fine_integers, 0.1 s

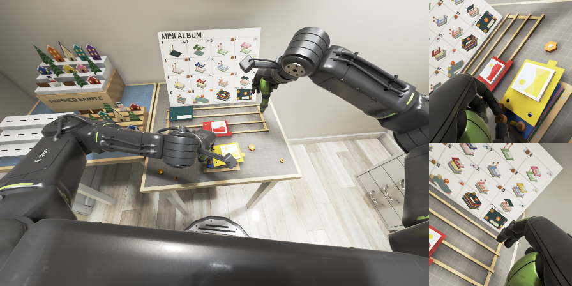R 509 -106 195, -1 -1 -100, 99 16 -1, 74, tips 15 2 124, 24 92 125, 7 92 125, -10 40 66, -21 39 59. L 349 50 80, 0 0 -100, -97 23 0, 3, tips 17 -34 106, 18 -58 108, 6 -45 62, -10 -42 56, -22 -42 51. Base. Head 5 57. Camera 93 6 546, 55 5 -84, 9 -100 0
50888,-10590,19472,-20314,-23927,191,7427,1518,236,12425,2360,9151,12530,651,9175,12515,-966,3994,6640,-2106,3888,5931,34884,4968,7982,-19473,24636,42,304,1708,-3364,10620,1832,-5820,10774,638,-4516,6231,-991,-4230,5622,-2185,-4164,5097,0,0,0,860,9873

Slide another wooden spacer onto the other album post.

50876,-10570,19478,-20312,-23923,184,7415,1526,300,12407,2345,9170,12545,658,9178,12516,-969,3970,6599,-2158,3882,5928,34788,4835,7589,-19473,24639,33,54,1804,-3863,10367,1929,-5336,10481,641,-4518,6222,-1002,-4210,5627,-2132,-4128,5096,19,13,3,863,9871
